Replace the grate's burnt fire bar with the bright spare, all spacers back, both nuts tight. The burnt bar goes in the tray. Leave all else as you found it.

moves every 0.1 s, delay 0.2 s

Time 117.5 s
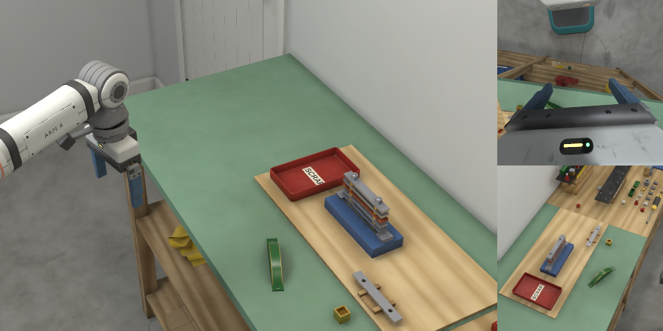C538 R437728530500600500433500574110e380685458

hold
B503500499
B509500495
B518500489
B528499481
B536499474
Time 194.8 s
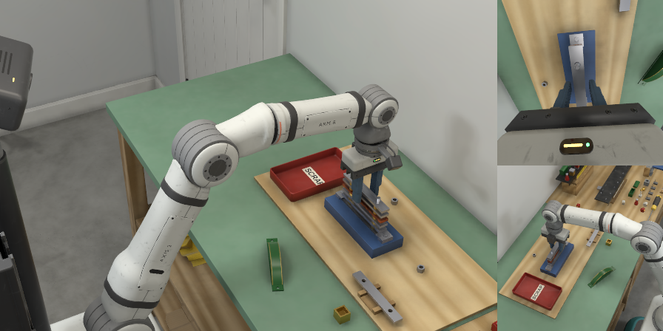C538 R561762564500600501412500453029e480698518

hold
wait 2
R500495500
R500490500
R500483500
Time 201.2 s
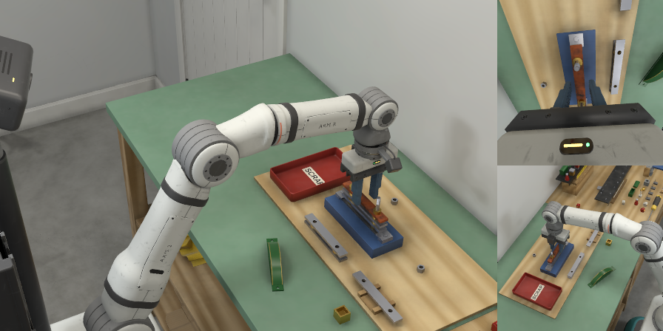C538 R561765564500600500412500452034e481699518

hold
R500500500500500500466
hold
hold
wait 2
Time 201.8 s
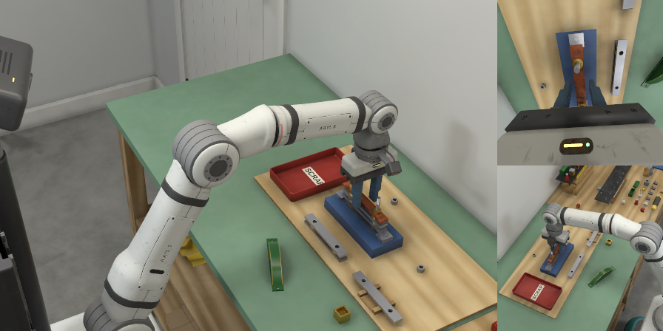C538 R561766565500600500412500452029e481699518

hold
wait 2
R500495500
R500489500
R500481500
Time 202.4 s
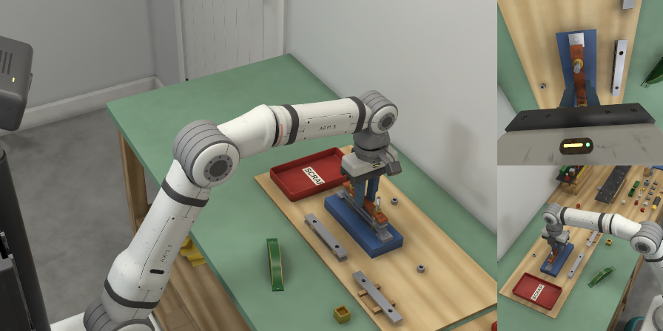C538 R561766564500600500412500452019e481699518

R500476500
R499474500
R499474501500502500500
R495478506500508500500
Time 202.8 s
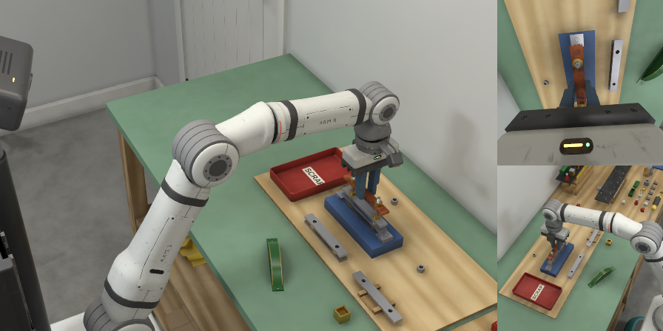C538 R561759565500600500412500452019e480698518

R490483512500515500500
R484491519499522500500
R480498522500527500500
R478504525500529500500
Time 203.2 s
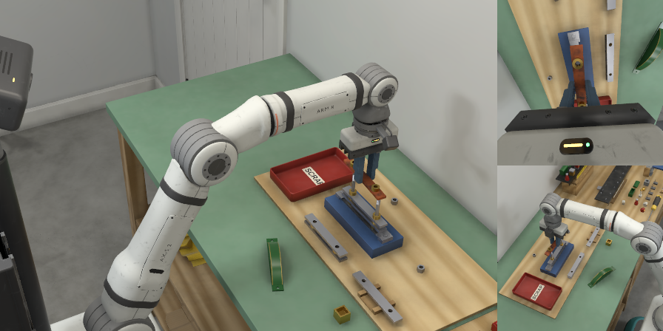C538 R559750567500600500407500463019e479698519

R478506524500529500500
R479508525500529500500
R480509524500530500500
R479510524500530500500
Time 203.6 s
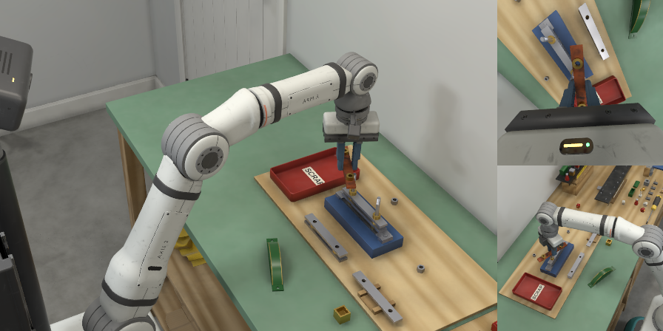C538 R550751577500600500400500502019e475697522

R479511524501529500500
R479512525501529500500
R479513524500530500500
R479515525500530500500
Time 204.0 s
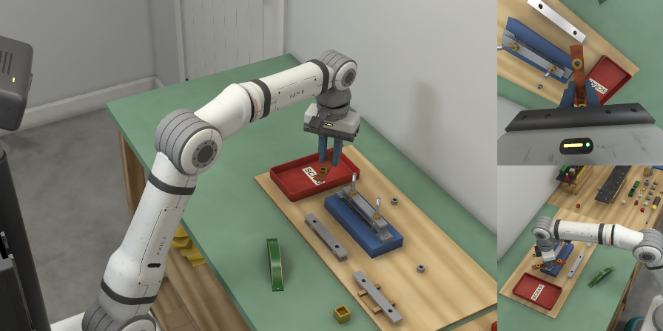C538 R542756587500600500410500543019e472697525

R479517524500529500500
R482518520501525500500
R486519516500520500500
R491516509500512500500
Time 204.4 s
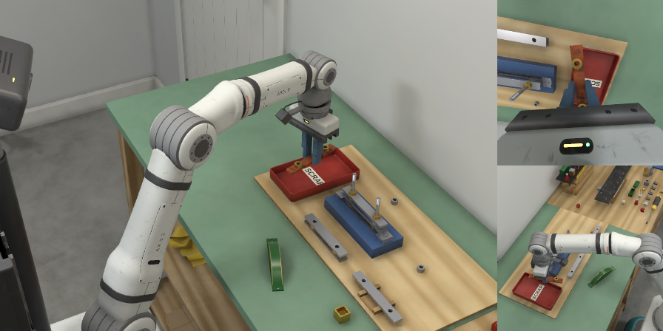C538 R532763599500600500440501580019e469698530

R496512504500505500500
R499506501
hold
hold
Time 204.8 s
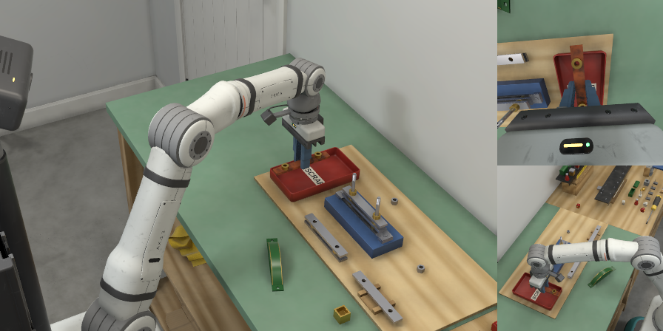C538 R529769602500600500452501588019e469698532

hold
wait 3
R504500501
R509502504500501500500
R516505509
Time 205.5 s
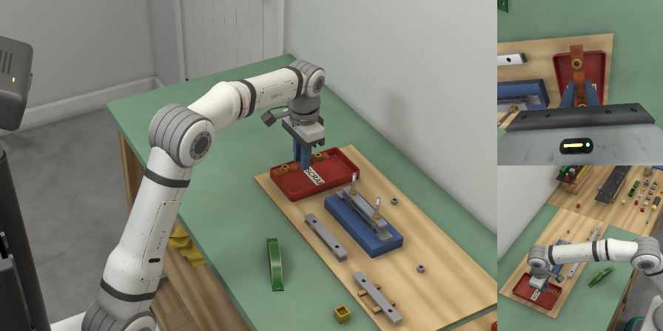C538 R529770602500600500452500588019e469698532

R520508511
R518514509
R512520506500501500500
R506522503
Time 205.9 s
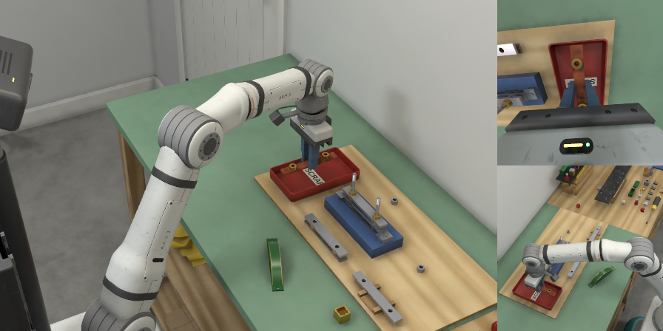C538 R535772605500600500453500588019e474702536

R502521501
R500516499
R499510499
hold
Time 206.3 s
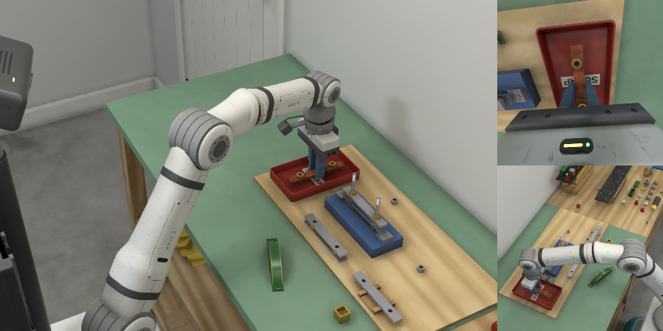C538 R538781607500600499454500589019e477705539

hold
R500502500500500500515
R500500500
hold
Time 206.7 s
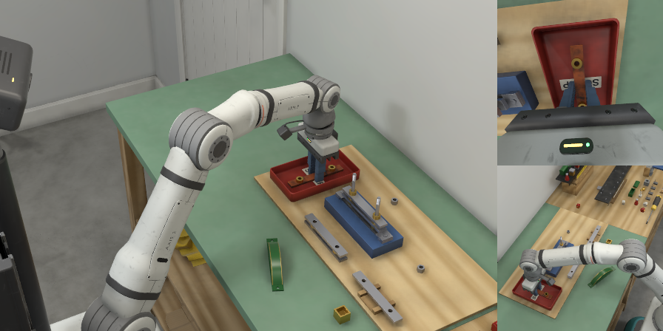C538 R538782607500600500454500589019e477705539

hold
hold
hold
R500493500
R500485499
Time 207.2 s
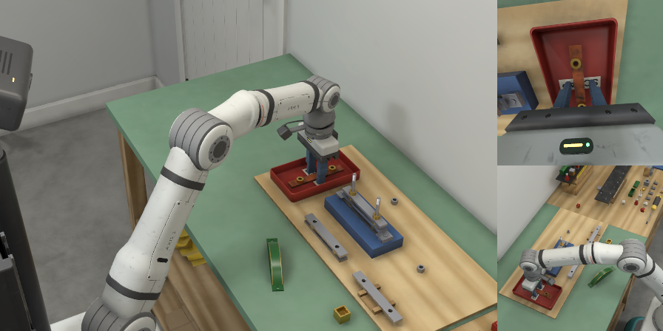C538 R538782607500600500454500589034e477705539

R500470498500501500500
R501460494500503500500
R504457482500508500500
R508461469500513500500
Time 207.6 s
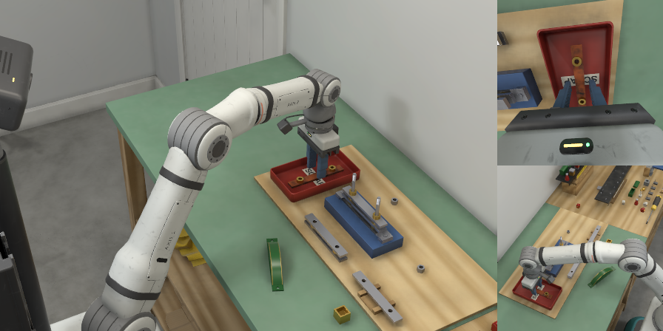C538 R538776607500600500454500589034e477705538

R510473457500519500500
R512485451500523500500
R513496447499524500500
R513503446499524500500
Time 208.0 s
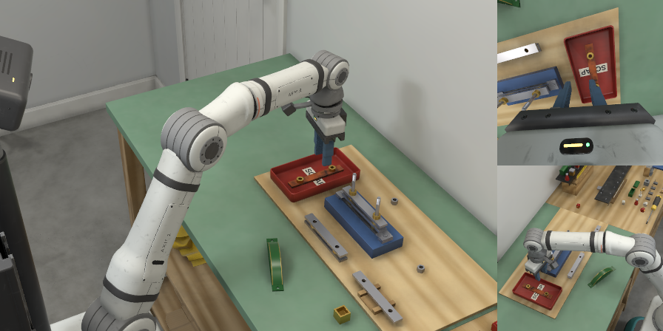C538 R541761595500600501471500596034e474700530

R513507447500525500500
R512508447500525500500
R513508447500524500500
R513508446499524500500
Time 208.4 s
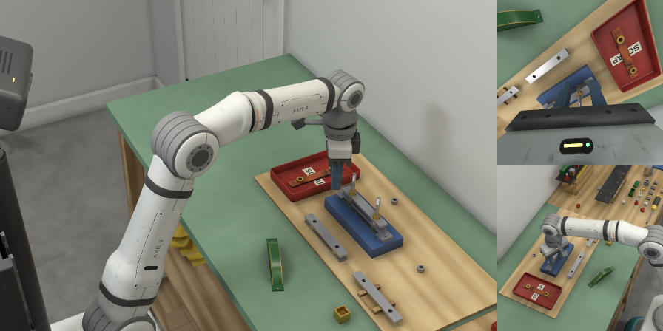C538 R547761573500600500506500600034e471694518

R513508446499524500500
R512509447500525500500
R512509447500525500500
R513508447499524500500
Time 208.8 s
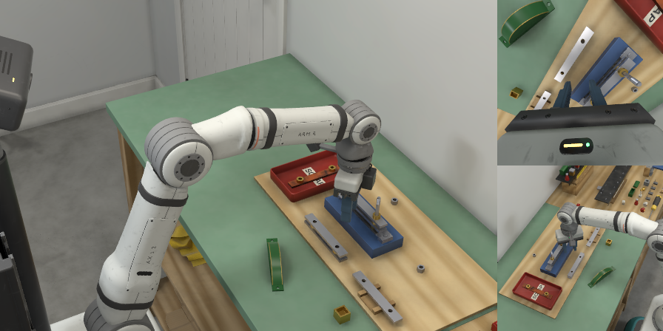C538 R552765550500600500541500591034e469692510

R513509447499524500500
R513510448499524500500
R511511452500522500500
R510511459500519500500
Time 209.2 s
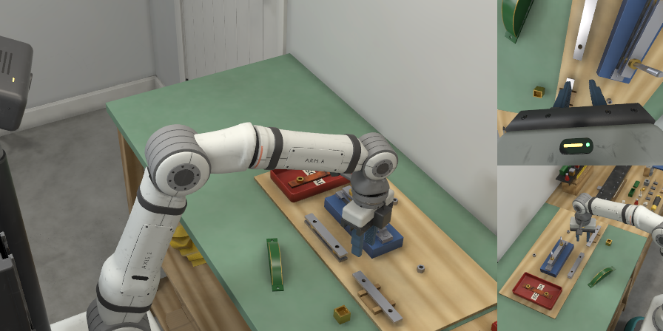C538 R558768528500600500570500571034e470691503

R507510472499513500500
R504509484499507499500
R501505493
R500501497500501500500
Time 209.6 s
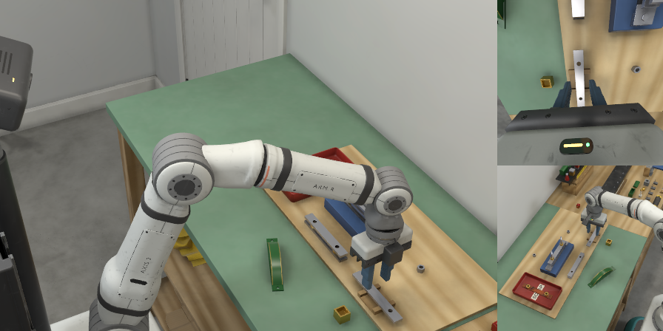C538 R562773510500600500587500549034e473692498

hold
hold
hold
hold
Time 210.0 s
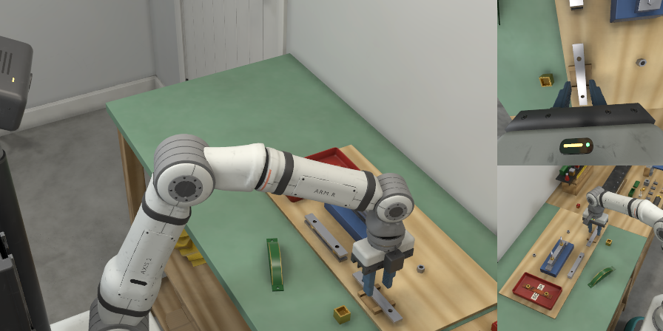C538 R562774509500600500588500547034e473692498

hold
R500503501
R501507501
R501512501
R501514501
R500513500
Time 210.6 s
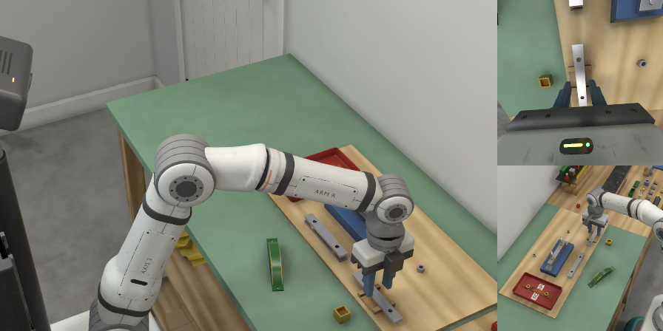C538 R562776509500600500588500547034e473692498

R500509500
hold
hold
R500500500500500500466
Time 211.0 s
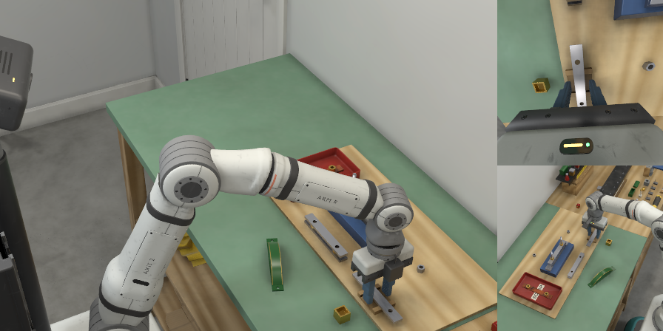C538 R563781510500600500588500547034e475693498

hold
hold
hold
hold
hold
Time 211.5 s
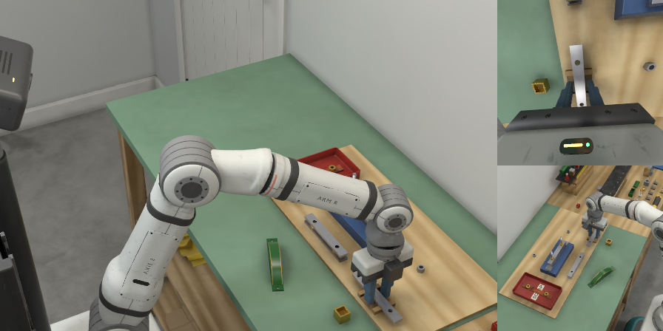C538 R563781510500600500588500547024e475693498

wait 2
R500493500
R500486502
R499477513
R499472526
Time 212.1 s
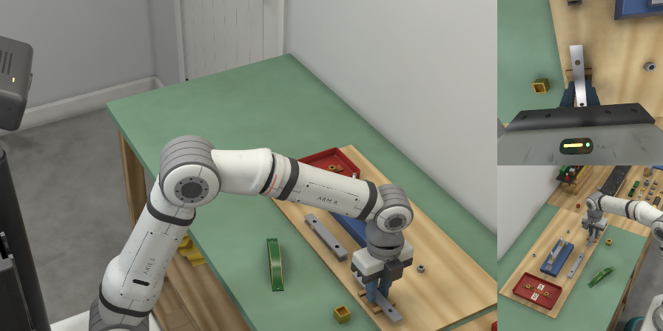C538 R563780510500600500588500547019e475693498

R499467537
R499466542
R499466546
R499467547
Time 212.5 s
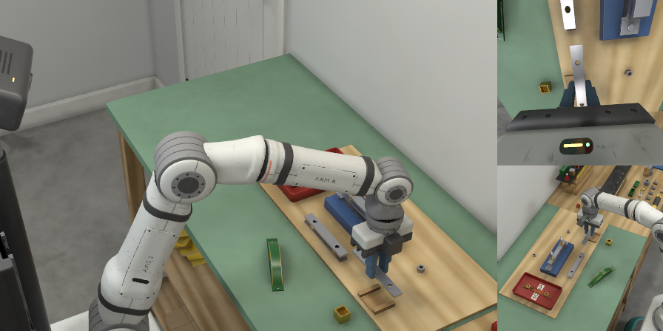C538 R562769519500600500588500547019e473692501

R499468547
R499469548
R500472549
R500477549
